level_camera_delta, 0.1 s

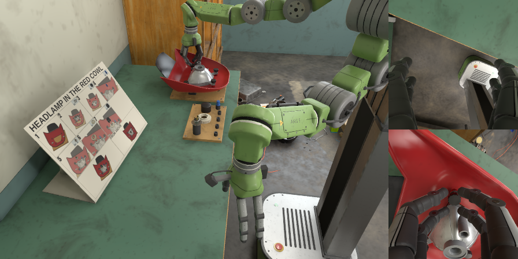R -24 656 1406, 0 100 0, 94 0 35, 14, tips 18 -15 146, 18 15 146, -18 15 146, -18 -15 147. L 103 605 463, 0 100 0, -20 0 98, 126, tips 18 74 147, 18 -74 147, -18 -74 147, -18 74 147. Base. Camera 730, -1 61 79, 100 2 0

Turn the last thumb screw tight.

R503509498500453501496t500503500i500497500m500497500r500504500 L500500500
